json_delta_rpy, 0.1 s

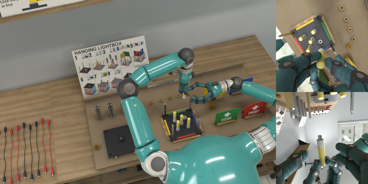R 433 -49 218, 0 100 0, -100 0 4, 50, tips 0 -34 146, 12 33 147, -12 33 147. L 436 -11 263, 1 0 -100, 87 -50 1, 5, tips 0 12 145, 12 -9 146, -12 -10 147. Base. Camera -558 350 1549, 63 -8 -77, -22 -97 -8

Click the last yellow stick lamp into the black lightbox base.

{"right": {"position": {"x": 1.2, "y": -14.9, "z": 0.8}, "rotation": {"roll": -3.3, "pitch": 0.0, "yaw": 0.1}}, "left": {"grip": 0.00}}
